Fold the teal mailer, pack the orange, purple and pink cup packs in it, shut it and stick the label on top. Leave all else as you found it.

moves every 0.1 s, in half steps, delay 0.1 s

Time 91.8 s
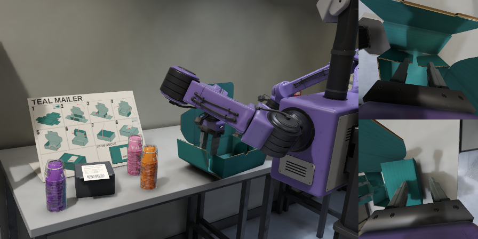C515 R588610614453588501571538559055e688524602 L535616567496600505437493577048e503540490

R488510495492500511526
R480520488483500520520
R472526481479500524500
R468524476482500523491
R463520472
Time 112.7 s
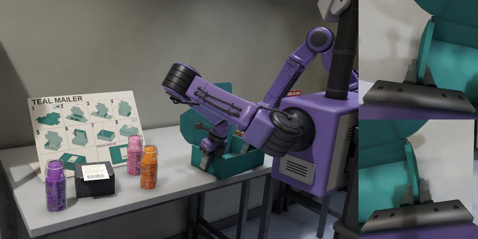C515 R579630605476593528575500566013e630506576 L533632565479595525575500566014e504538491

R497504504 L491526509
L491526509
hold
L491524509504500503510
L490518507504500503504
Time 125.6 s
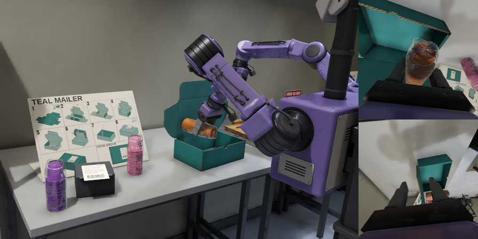C515 R563575646471593476564500424056e638522601 L528604586470590531427499432058e519519497

hold
L500498500
L498502501
L497530504
L495562507
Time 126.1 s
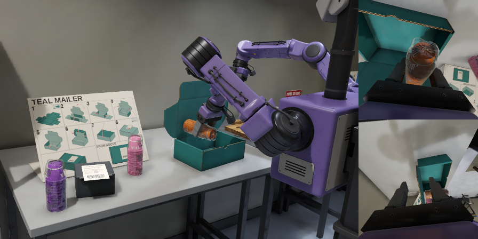C515 R563575646471593476564500424056e638522601 L528605587472590534424500435058e517520497

L495590507
L496596506
L498590501
L500574500
L500552500
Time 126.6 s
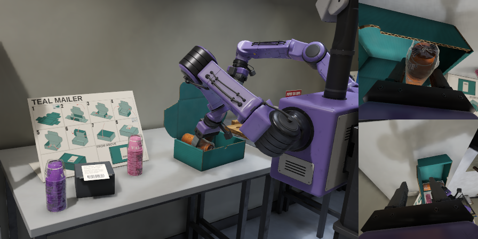C515 R563575646471593476564500424056e638522601 L527623588472590533424500435058e516528504

L500530500
L500514500
L500506500500502500512
hold
L500500500500500500500
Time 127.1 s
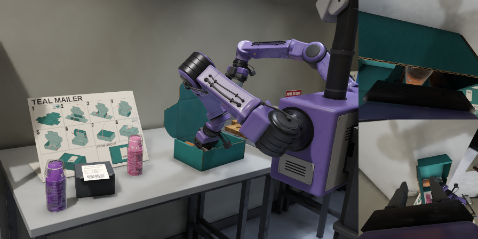C515 R563575646471593476564500424056e638522601 L527630588472590534424500436060e516531507

hold
hold
hold
hold
hold
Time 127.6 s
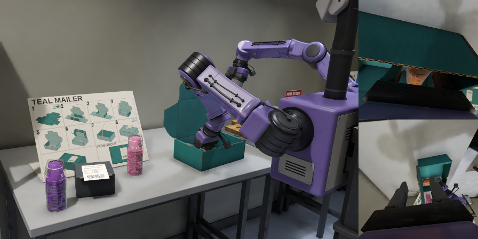C515 R563575646471593476564500424056e638522601 L527630588472590534424500436070e516531507

L501468497
L504434494
L508400489
L510382488500496500503
L506374490500476500500
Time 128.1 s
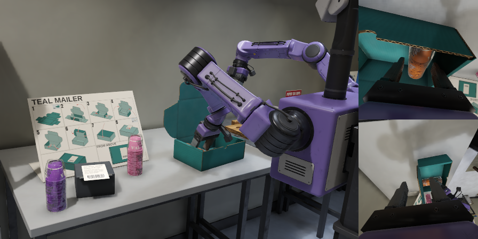C515 R563575646471593476565500424056e638522601 L527621587472590534424500436070e516526503

L498374492498452501503
L483390480498436501500
L465410462497432499503
L441440438499430498500
L421466419500430500503
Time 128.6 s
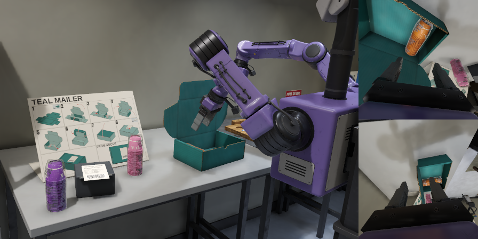C515 R563575646471593476564500424056e638522601 L526595583462590522449500414079e523515496

L407484406500430500500
L402490400498430501503
L402492400498428501500
L404492401498428501503
L402490400498430501500
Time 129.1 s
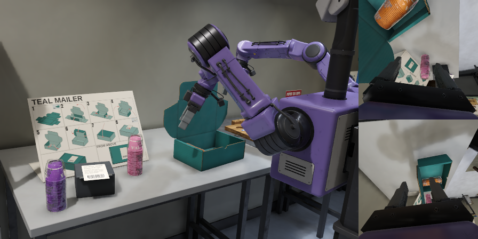C515 R563575646471593476565500424056e638522601 L506590563457590500501500400085e521512485

L401490398498430501503e491498455
L401492398498430501500e491500460
L404492401498428501503e491502464
L402492400498428501500e488508468
L401490398502430499500e486512464
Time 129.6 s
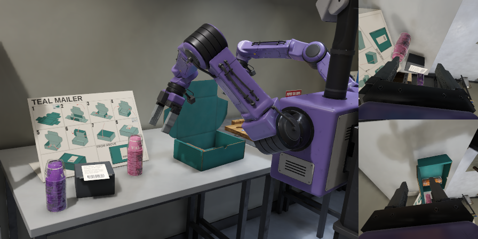C515 R563575646471593476564500424056e638522601 L485588540463590477553500415094e518512474

L401492398512440489500
L403490399525450478500
L404492401539458471500
L404492401549464468500
L404494401554466470500
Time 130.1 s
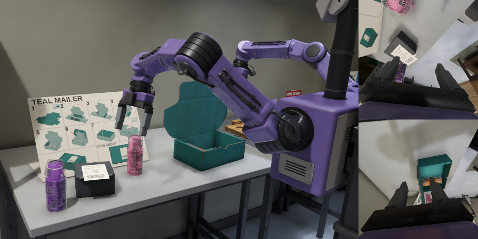C515 R563575646471593476564500424056e638522601 L463585518486596478584500446094e513518458

L403494399556466474500
L404494401558466477500
L405492402559466479500
L404492401558466482500
L403494402560466485500
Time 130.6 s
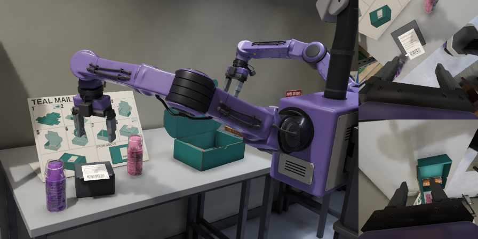C515 R563575646471593476565500424056e638522601 L442584495507597523596500471094e508536437

L408502408560466490500
L420514418562466493500
L438542435562466498500
L457574455563466499500
L476606479564466503500e530646435
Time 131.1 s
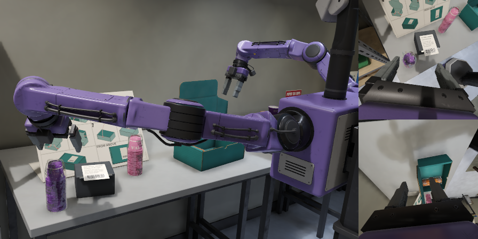C515 R563575646471593476564500424056e638522601 L423586475502574567600500497094e505552434

Re501500502 L489614492561468505500e543644440
L495582496541476506500e541598457
hold
hold
hold
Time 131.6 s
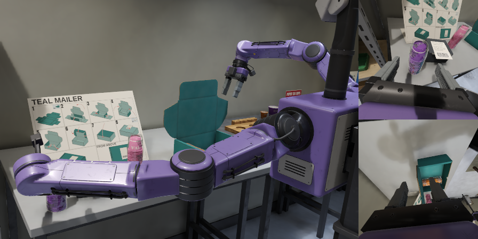C515 R562575646472593476565500424056e639522601 L419605472484544588598500517094e512576423

hold
L494520528
L490538555e479468520
L489540562e471448526
L490532546e472436532
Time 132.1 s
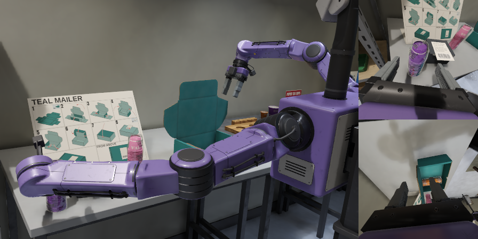C515 R563575646471593476564500424056e639522601 L419608476485544589599500517094e511574424

L491528536e471442535
Re500502500 L490526534500498500497e474462538
L492524533e481486530
L495520530500500500497
L497512517
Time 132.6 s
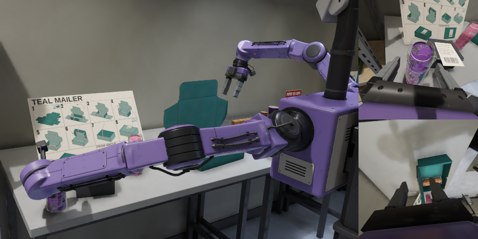C515 R563575646471593476564500424056e639522601 L417615486484544588598499518091e505564432

L499504507500500500497
hold
L500500500500500500497
hold
L500500500500500500497
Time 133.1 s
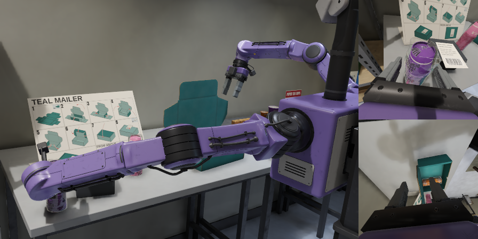C515 R563575646471593476564500424056e638522601 L416616488484544588598500518082e504564433

hold
L502498499500500500497
hold
L500500500500500500497
hold
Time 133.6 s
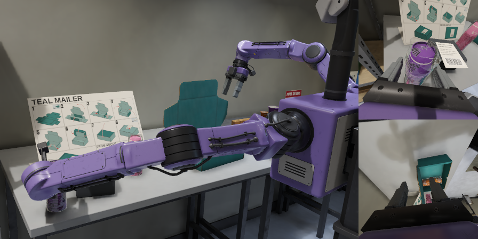C515 R563575646471593476564500424056e638522601 L416616488484544588598500518076e504565433

L501500502500500500497
hold
L502500499500500500497
hold
L500500500500500500497
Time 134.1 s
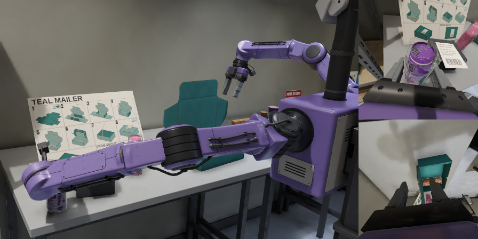C515 R563575646471593476564500424056e638522601 L416616488484544588598500518067e504565433

hold
L500498500500500500497
hold
L500500500500500500497
hold
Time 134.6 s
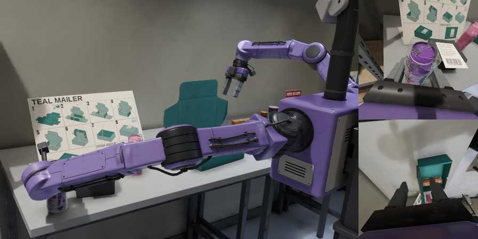C515 R563575646471593476564500424056e638522601 L416616488484544588598500518061e504565433

L500500500500500500497
hold
hold
hold
L500456500
L501412502496502500500
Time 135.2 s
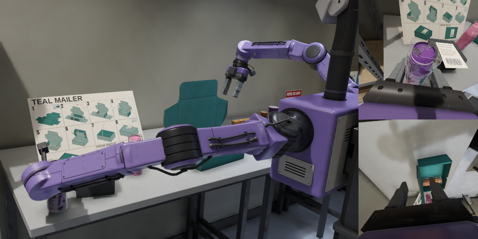C515 R563575646471593476564500424056e638522601 L416616488484544588598499518057e504565433

L502376504479512499500
L507372505458522497500
L520388517442528496500e475414557
L537412533436530497500e482418557
L563446553435530500500e496428536
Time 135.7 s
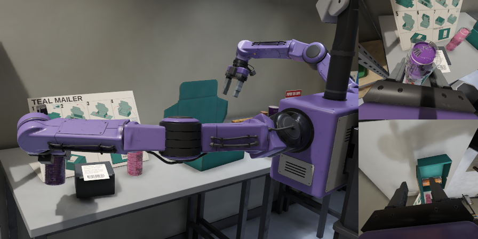C515 R563575646471593476565500424056e639522601 L417593489494561579600501507057e504557435

L586472568436530501500e506438520
L601490579436530506500
L608498584435530509500
L610502588437530512500
L611502589438530516500
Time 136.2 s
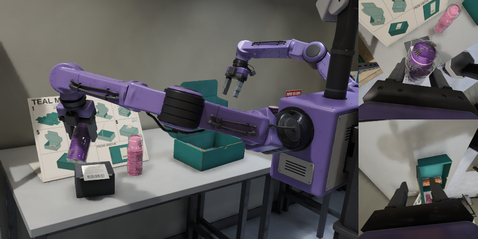C515 R563575646472593476564500424056e639522601 L436586504506592539599500484057e504542441

L607504587439530518500
L605504583440530519500
L605504583442530523500
L607502587443530525500
L610502588448532526500
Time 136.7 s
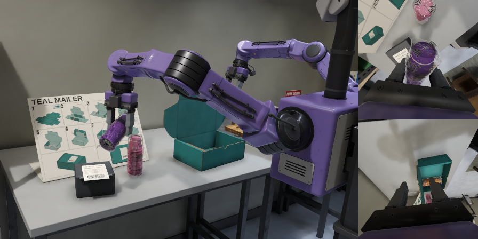C515 R563575646472593476564500424056e639522601 L459587524496599490592500461057e508525459

L610502588455536525500
L606504585472546519500
L603504582488556511500
L603502582499562503497
L605502583502564499500e529484535
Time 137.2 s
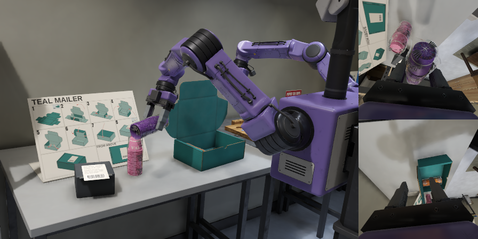C515 R563575646471593476564500424056e639522601 L483588544471590467575500434057e517515484

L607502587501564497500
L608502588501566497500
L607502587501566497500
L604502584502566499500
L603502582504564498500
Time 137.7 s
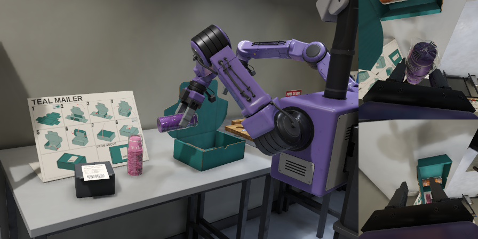C515 R563575646471593476564500424056e639522601 L507589564458589484533499406056e524512493

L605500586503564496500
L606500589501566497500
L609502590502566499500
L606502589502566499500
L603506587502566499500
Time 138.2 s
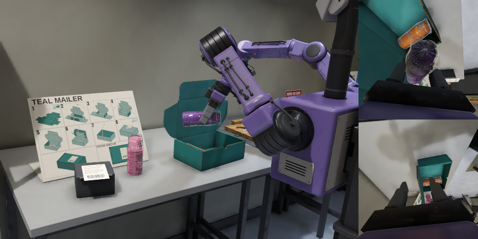C515 R563575646471593476564500424056e639522601 L531589583456590506483499401056e530513504

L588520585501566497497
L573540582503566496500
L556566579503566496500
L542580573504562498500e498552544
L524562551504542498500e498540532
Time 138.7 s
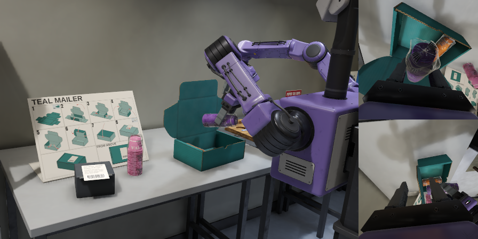C515 R563575646471593476564500424056e639522601 L551597602466590526437499423055e534521516

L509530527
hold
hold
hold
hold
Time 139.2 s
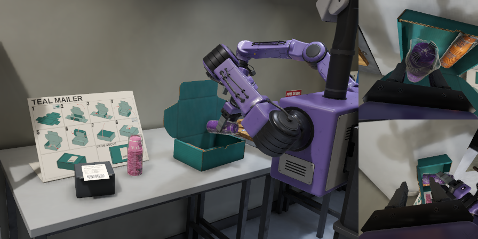C515 R563575646471593476564500424056e639522601 L554605609472590533424500436055e534526520

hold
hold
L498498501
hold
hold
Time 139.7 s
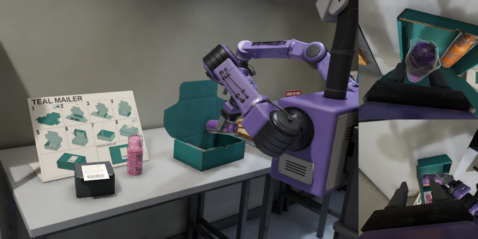C515 R563575646471593476564500424056e639522601 L554605609472590534424500435055e534526520

hold
L498532501499502503500
L496568502
L497594504
L497598504
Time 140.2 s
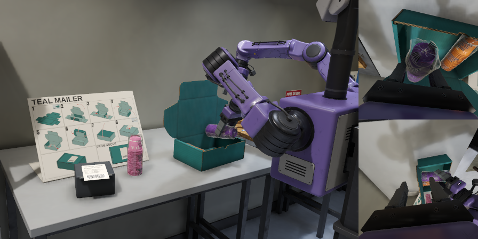C515 R563575646471593476564500424056e639522601 L553612609472590533423499436055e534528522

L499588503
L498572501
L500548500
L499530498
L500514500502500499497
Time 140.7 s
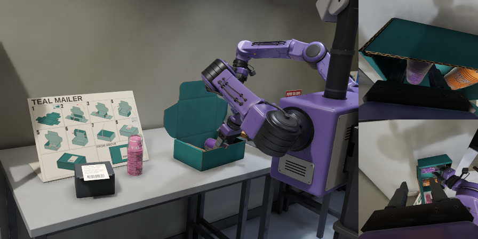C515 R563575646471593476564500424056e639522601 L553629610471590533423499436054e534537527

L500506500500500500512
hold
hold
hold
hold
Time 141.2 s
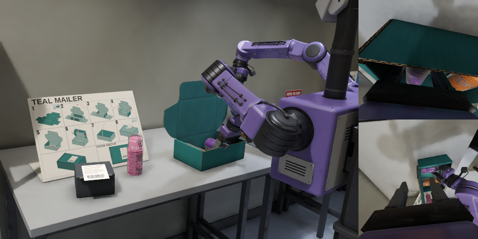C515 R563575646471593476564500424056e639522601 L553630610472590533423499436066e534538528

hold
hold
hold
L501468497
L504436494
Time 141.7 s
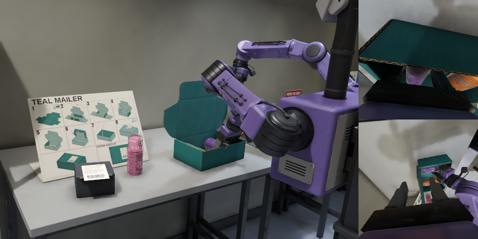C515 R563575646471593476564500424056e639522601 L553630610471590533423499436066e534538528

L508400489
L509384487500496500505
L506376490500476500500
L500378491501454497504
L484392481501440497500
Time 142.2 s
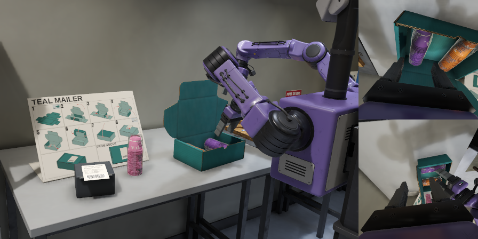C515 R563575646471593476565500424056e639522601 L554606608469590532429500430075e535527522

L465412466500434500504
L439442446498434501500
L420466431498432501504
L407484419500432500500e476472458
L403492415500432500504e472476454
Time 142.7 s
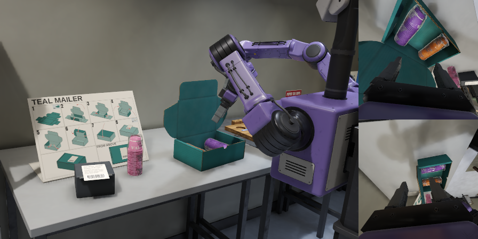C515 R563575646471593476564500424056e639522601 L543591597458590513471500404083e538518516

L400496410499434498500e463480449
L399496408498438492504e452488441
L397494409501448475500
L397494409505458457500
L398496411510464445500
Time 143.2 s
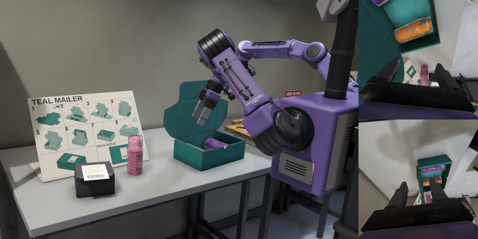C515 R563575646471593476564500424056e639522601 L521589577465594495517501401091e528514503

L400496410515466441500
L399496412518468439500
L399496417520468443500
L392494425523468443500
L386492435525468444500
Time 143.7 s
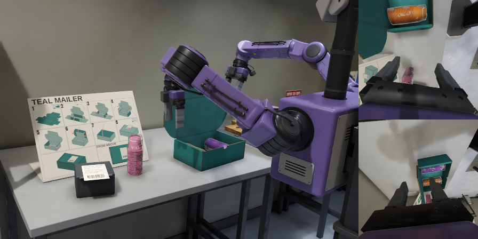C515 R563575646471593476564500424056e639522601 L499588558510599506542501409091e507525474

L380492445529468447500
L380490454532468448500
L381492460535468450500
L384498463537468454500
L403522469540468455500
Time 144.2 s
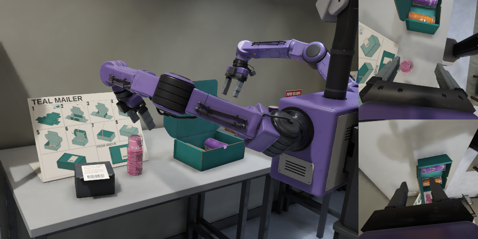C515 R563575646471593476564500424056e639522601 L472586546544582537564500423091e500540460

L425548476543468458500
L454582485544468459500
L476598492544470464500
L492576497530478476500
L500540500
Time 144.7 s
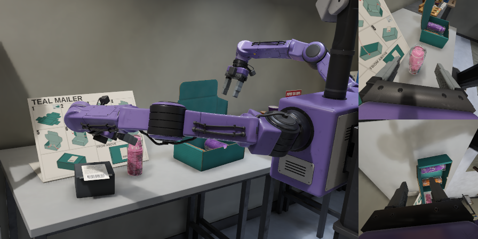C515 R563575646471593476564500424056e639522601 L459600541552548570580500440091e497556455

hold
hold
L504498503500500500500
L505502504
L519518524
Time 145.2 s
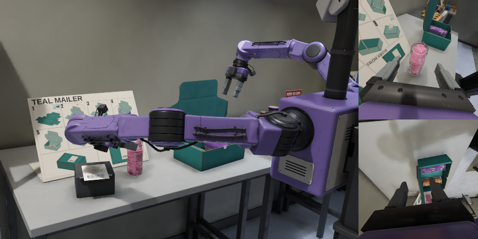C515 R563575646471593476564500424056e639522601 L459603541551544574582500443091e497560453

L535536547
L548548563
L548550563500500500497
L536538549
L523526531500500500497
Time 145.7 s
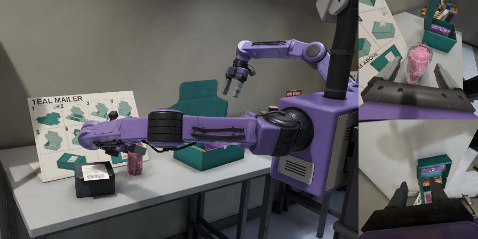C515 R563575646471593476564500424056e639522601 L467611552552544574582500443088e496561456

L513512516
L505504506500500500497
hold
L500500500500500500497
hold
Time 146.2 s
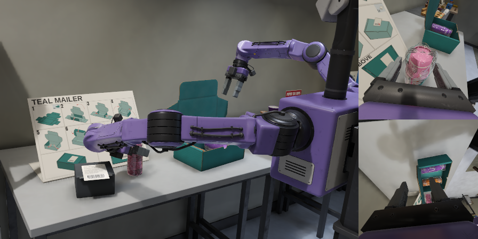C515 R563575646471593476564500424056e639522601 L469614555552544574582500442079e496562458

L499500498500500500497
hold
L500500500500498500497
hold
L500500500500500500497
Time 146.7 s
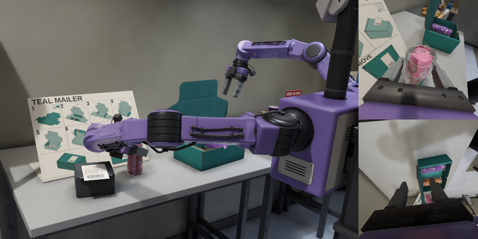C515 R563575646471593476564500424056e639522601 L469614555551544574582500443073e496562458

hold
L500500500500500500497
hold
L500498500500500500497
hold
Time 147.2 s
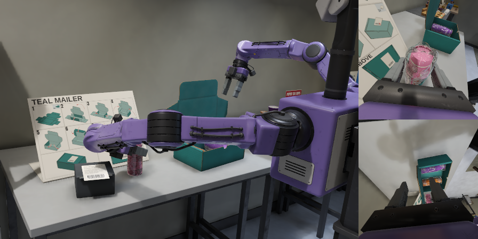C515 R563575646471593476564500424056e639522601 L469614555551544574582500443064e496562458

L500500500500500500497
hold
L500500500501500502497
hold
L502498499500500500497
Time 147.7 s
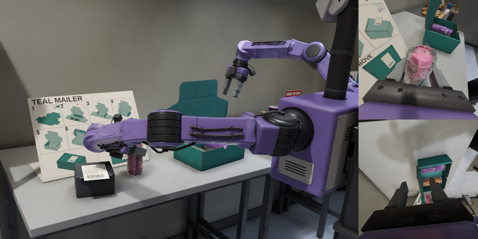C515 R563575646471593476564500424056e639522601 L469614555551544574582500443058e496562458

hold
L500500500500500500497
L500500500
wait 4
L502500499
hold
hold
hold
L500456500
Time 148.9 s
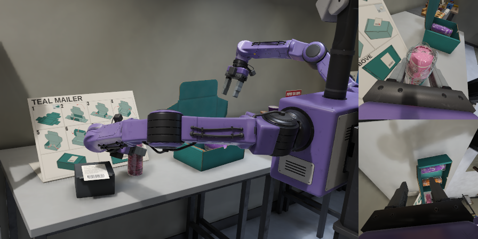C515 R563575646471593476564500424056e639522601 L469614555551544574582500443055e496562457

L502412499498504501500
L508380498490522507500
L521382496481542516500
L546400494476554523500
L575426489475558526500
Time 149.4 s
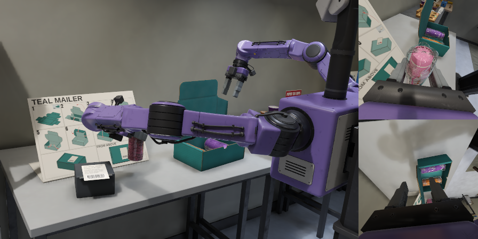C515 R563575646471593476564500424056e639522601 L470596554557549565575501434055e496555459

L604456487479560529500
L621476494481560530500
L627492516484560531500
L625500542487560531500
L621506566490560534500
